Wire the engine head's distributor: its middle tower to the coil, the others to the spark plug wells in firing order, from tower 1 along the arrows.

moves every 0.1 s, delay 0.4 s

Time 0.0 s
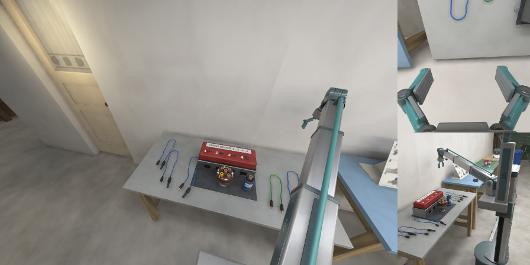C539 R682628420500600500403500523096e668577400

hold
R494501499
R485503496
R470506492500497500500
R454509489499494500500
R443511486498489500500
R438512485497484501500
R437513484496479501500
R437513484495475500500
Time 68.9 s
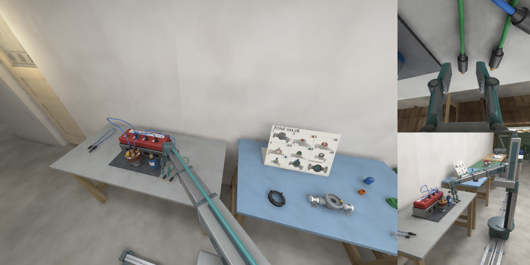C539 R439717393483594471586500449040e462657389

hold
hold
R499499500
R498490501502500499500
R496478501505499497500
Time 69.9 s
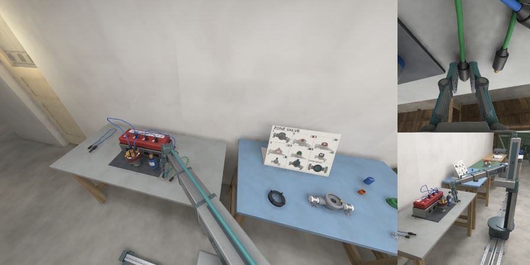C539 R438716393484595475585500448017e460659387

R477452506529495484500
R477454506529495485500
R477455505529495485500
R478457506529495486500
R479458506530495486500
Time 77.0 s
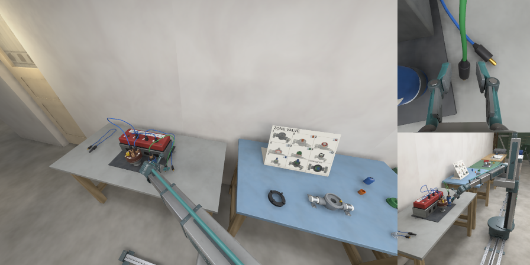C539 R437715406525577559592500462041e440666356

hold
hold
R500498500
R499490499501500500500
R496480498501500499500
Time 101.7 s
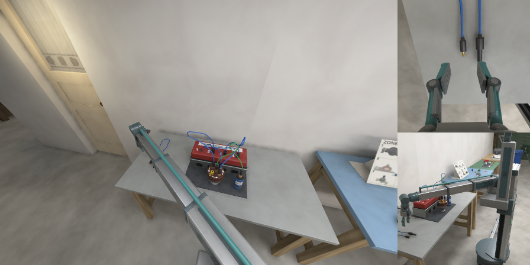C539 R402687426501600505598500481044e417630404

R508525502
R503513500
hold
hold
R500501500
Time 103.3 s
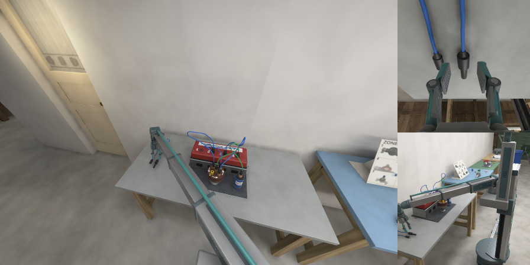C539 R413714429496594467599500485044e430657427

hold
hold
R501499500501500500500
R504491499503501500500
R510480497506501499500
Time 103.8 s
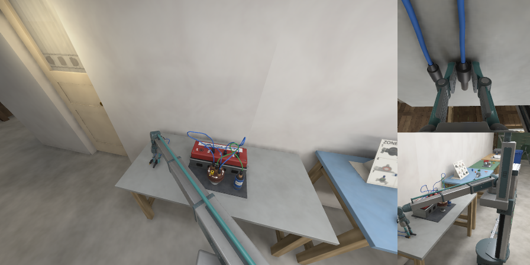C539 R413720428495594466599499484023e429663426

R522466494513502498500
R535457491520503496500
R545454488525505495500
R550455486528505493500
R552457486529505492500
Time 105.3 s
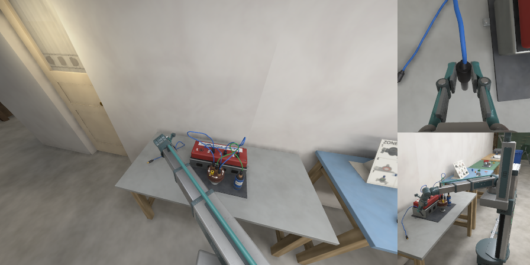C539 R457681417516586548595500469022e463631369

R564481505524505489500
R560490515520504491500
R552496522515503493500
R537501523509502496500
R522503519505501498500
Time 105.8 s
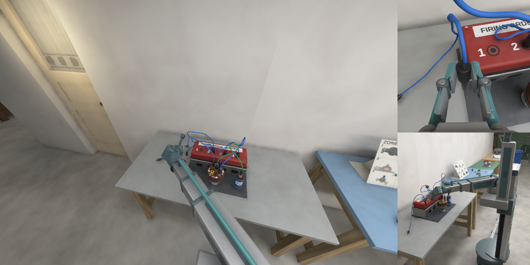C539 R484665413532555577592500462022e479633348

R509503511
R503501505
hold
R500500500
hold
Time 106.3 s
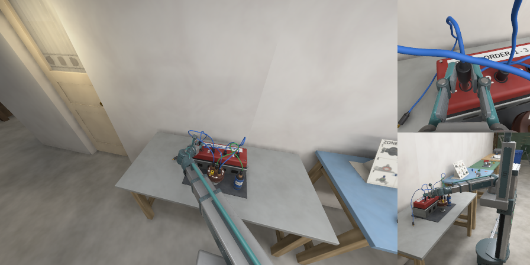C539 R504663421539534585591500458022e493641350

hold
hold
hold
hold
R501502501
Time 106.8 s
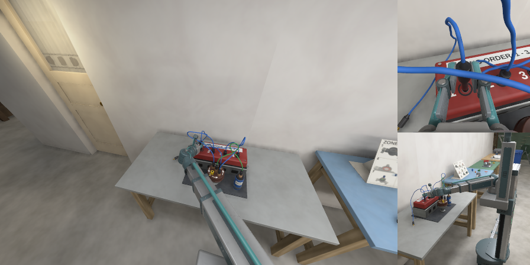C539 R505664422539534586591500458022e494642352

R502504502501500499500
R502506503
R501507502
R500508501
R500510500
R500512499
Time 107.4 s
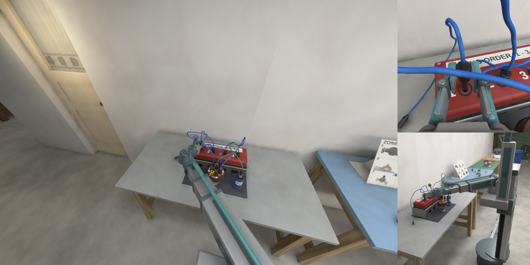C539 R505664423540533586591500458022e494642352

R500515499
R500518500
R500521500
R500523500
R500526500
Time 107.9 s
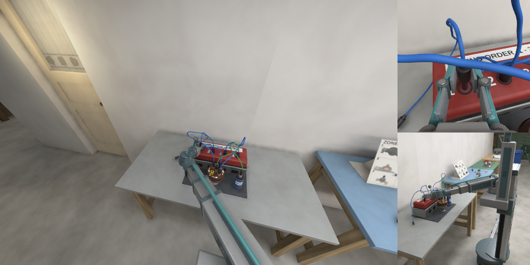C539 R505669423540533586591500458022e494646352

R500527501
R500528501
R500519501
hold
R500508501
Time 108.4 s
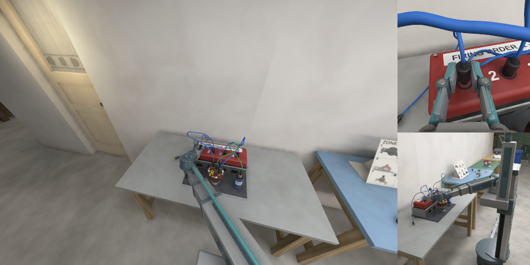C539 R505675424540530587591500458022e493653353

R500505501
R500502501
R500499500
hold
hold
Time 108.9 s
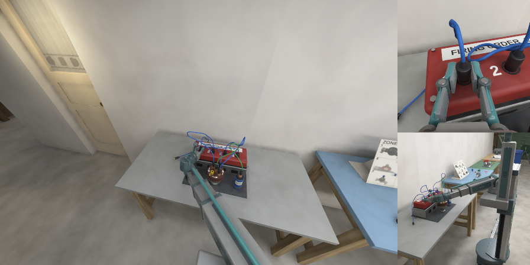C539 R505678424540530587591500458022e493656353

hold
R500499500499500501513
hold
hold
hold
hold
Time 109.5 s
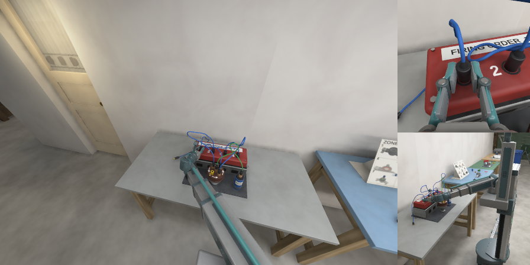C539 R505678423540532586591500458022e494655352

hold
R497498496
R493494489499501500500
R481488484495503502500
R466481482489506506500
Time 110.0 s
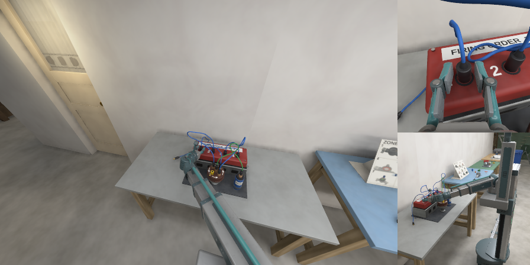C539 R505678423539533586591500458035e494654353

R455478488483510509505
R450479497479512512500
R450482507477513514500
R452486515477513516500
R456490520477514518500
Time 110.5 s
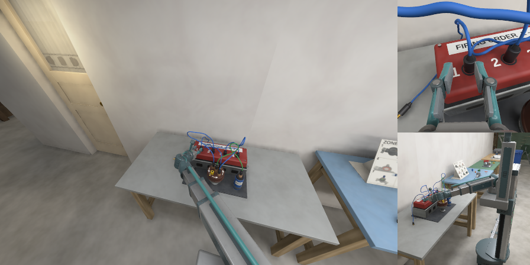C539 R498673418542541581589500454035e488648350

R461495523478514518500
R467502525479513519500
R473509526480513520500
R478517525481513521500
R482525523481512522500
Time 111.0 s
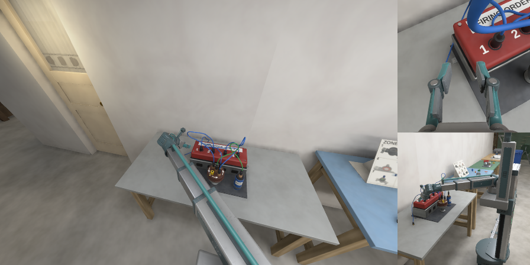C539 R477666422542574552578500437040e468626368

R486532521482512522500
R489538518483512523500
R492543516484512524500
R493547515485512525500
R494549514486511524500
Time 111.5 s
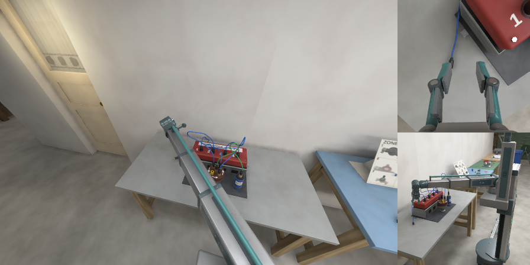C539 R466673432523595519564500423040e464619397

R495549512488510522500
R496543508491508517500
R496532504495505511500
R498519501497502506500
R498509500
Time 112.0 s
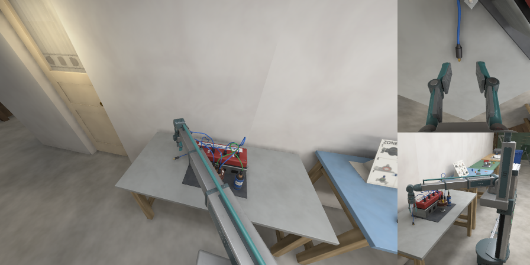C539 R462692439489599494549500413040e476633418

R500503500500500501500
hold
hold
hold
R495510499499496501500
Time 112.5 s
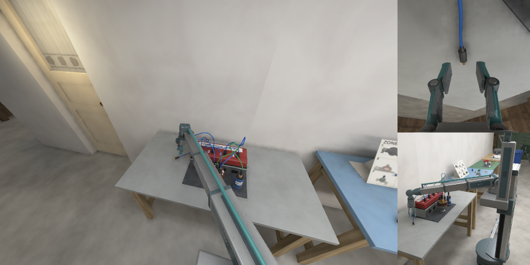C539 R461703440476596488544500410040e483646424

R489522497498492503500
R485535496498489504500
R485541496498488505500
R489536497498491503500
R494526498499495502460
R498514499
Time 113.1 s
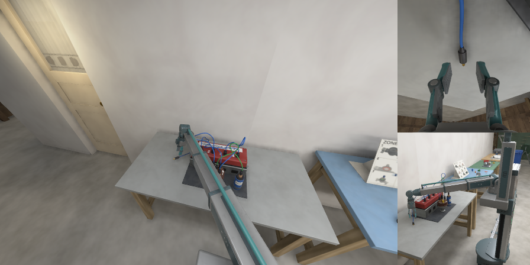C539 R459706440475596486547500412040e482649425

hold
R500501501500500500500
R500500501
hold
R500498500
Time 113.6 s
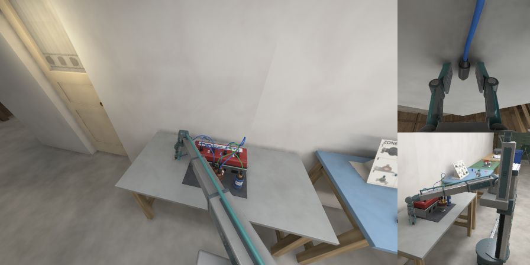C539 R455720439472594481557500418034e480662426

R500490498501500499500
R499480494502500496500
R499467484507499490500
R499458474511499483500
R501455464515499478500
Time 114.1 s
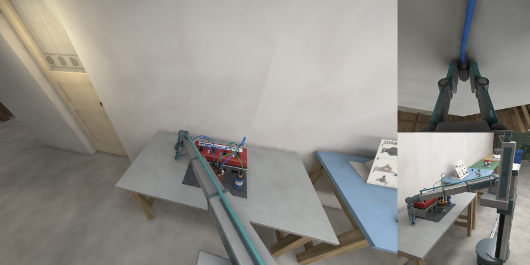C539 R455720439472594481557500418018e480662427

R504458459517499475500
R511463456518499474500
R518467454518499474500
R527469453517500475500
R534471453516500476500
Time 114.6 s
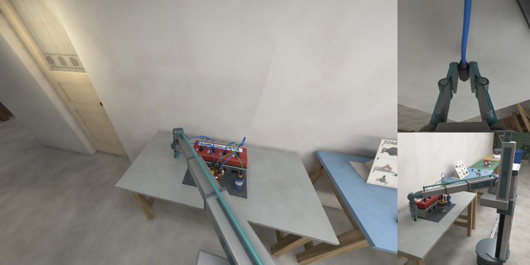C539 R455706431489599492558500419018e472647413

R539472455516500477500
R543471458516500478500
R544469460515500478500
R545467463515500478500
R545466464515500478500
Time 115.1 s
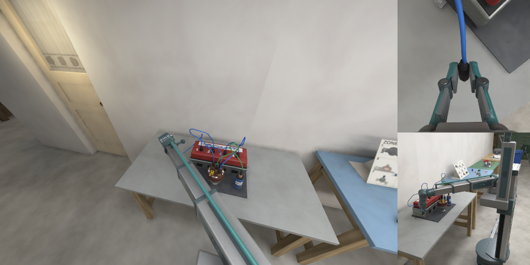C539 R464692411526595519559500419018e463636379

R547467465515500478500
R549470465515500479500
R552475467514500480500
R556483469513500481500
R558492473512499483500
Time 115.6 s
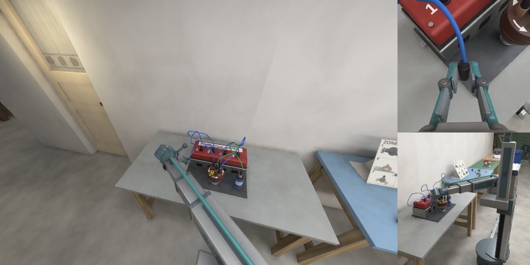C539 R484678394554574540559500420018e468634351

R555503479510499486500
R549511486508500489500
R535515494
R521514499502500497500
R510510501
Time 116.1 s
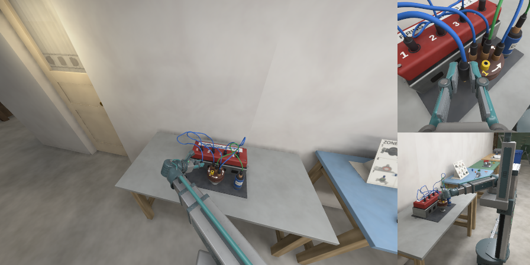C539 R507668380571545554560500420018e482640330

hold
hold
hold
hold
hold
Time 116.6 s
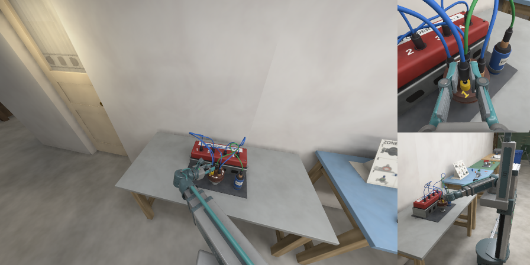C539 R522673377575534557561500420018e493649325

hold
hold
hold
hold
R501504501501500499500
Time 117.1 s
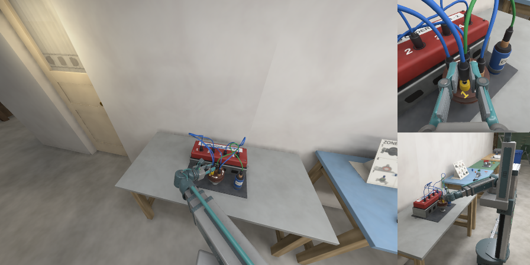C539 R522673377575534557561500420018e493649325

R501508501502500498500
R501510501
R501511500
R500512500
R500514500
R500516500
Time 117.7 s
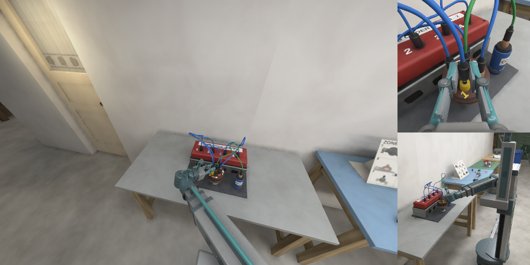C539 R522674377575533557561500420018e493650325

R500517501
R500515501
R500515501
hold
R500511501
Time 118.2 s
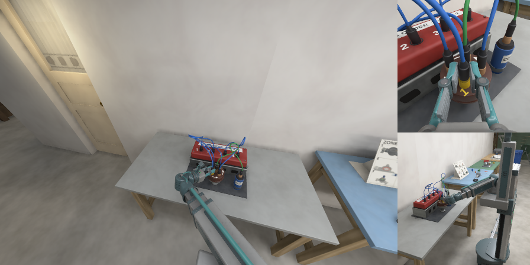C539 R523679378576530558561500421018e493655325

R500508501497501503500
R500505501
R500502501
R500500501
R500499500
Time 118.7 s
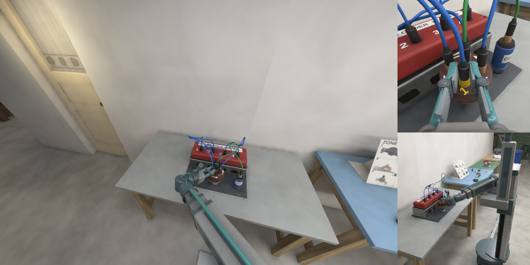C539 R522680378576528559561501421018e493658325

hold
hold
hold
R500499500500500500510
hold
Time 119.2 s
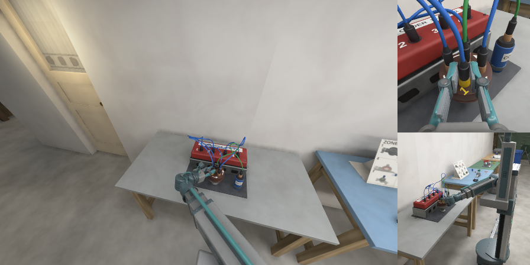C539 R523680377576531557560500420018e493656325

hold
hold
R499500499
R494498496
R486494491
R474488482
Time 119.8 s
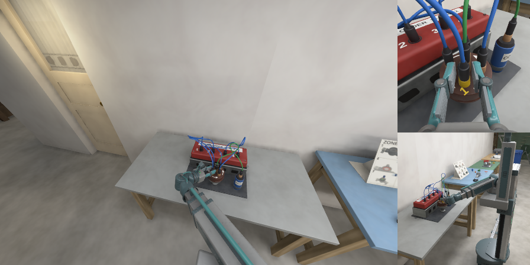C539 R523680377576532557560500420028e493655325

R465483475500500500540
R460478470500501499540
R461475468501501499540
R465476469500500500540
R471479472500499501540
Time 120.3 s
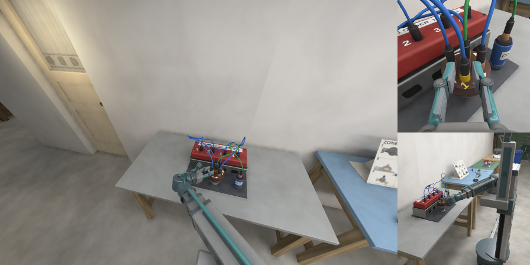C539 R518678374576532557560500420028e490654323

R478484479499499501540
R485490486500500500530
R492495493
hold
hold
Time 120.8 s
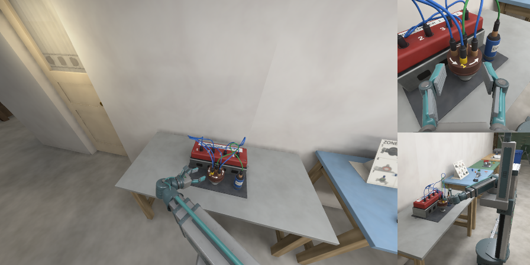C539 R502668361576532557560500420066e477646311

hold
hold
hold
hold
hold
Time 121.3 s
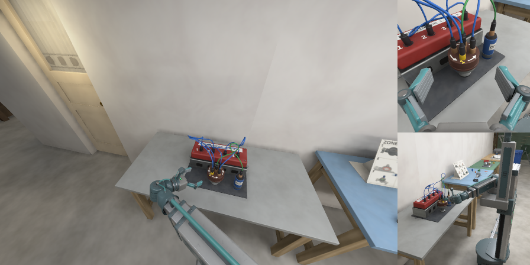C539 R499665357576532557560501420096e474643308

hold
hold
hold
hold
hold
